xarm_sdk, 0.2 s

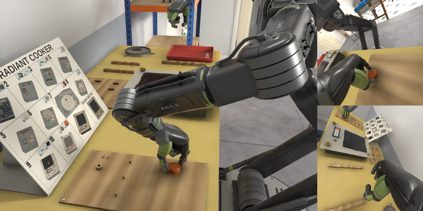R 381 -321 198, 1 1 -100, 53 85 1, 22, tips 17 21 107, 17 72 107, 7 43 74, -10 41 66, -21 39 60. L 302 406 19, 0 -1 -100, 75 66 -1, 15, tips 15 -27 125, 15 -69 126, 7 -43 74, -10 -40 65, -21 -39 59. Base. Camera 230 984 506, 16 -87 -47, -98 -18 0
right.set_servo_cartesian([381.3, -321.5, 197.9, 179.4, 0.3, 147.7])
right.set_gripper_position(194)
right.move_thumb(16.6, 20.8, 106.5)
right.move_index(16.6, 72.1, 107.5)
right.move_middle(6.5, 43.4, 74.0)
right.move_ring(-10.0, 40.5, 66.1)
right.move_little(-21.3, 38.6, 59.9)
left.set_servo_cartesian([302.1, 406.3, 19.1, -179.6, 0.4, 131.5])
left.set_gripper_position(129)
left.move_thumb(15.3, -26.7, 124.8)
left.move_index(15.2, -69.2, 125.5)
left.move_middle(6.6, -43.5, 73.6)
left.move_ring(-9.8, -40.1, 65.3)
left.move_little(-21.0, -39.1, 58.6)
base.move(0.0, 0.0, 0.0)

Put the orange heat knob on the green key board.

right.move_thumb(16.1, 20.9, 106.5)
right.move_index(16.5, 72.1, 107.5)
right.move_middle(6.1, 43.5, 73.7)
right.move_ring(-10.0, 40.5, 66.2)
right.move_little(-20.6, 38.8, 59.1)
left.set_servo_cartesian([302.1, 405.9, 25.2, -179.5, 0.4, 131.5])
left.set_gripper_position(3)
left.move_thumb(15.8, -37.7, 121.8)
left.move_index(16.8, -57.7, 122.5)
left.move_middle(6.6, -43.5, 70.6)
left.move_ring(-9.9, -40.1, 63.1)
left.move_little(-20.0, -39.0, 55.6)
base.move(-0.1, 0.0, 0.0)
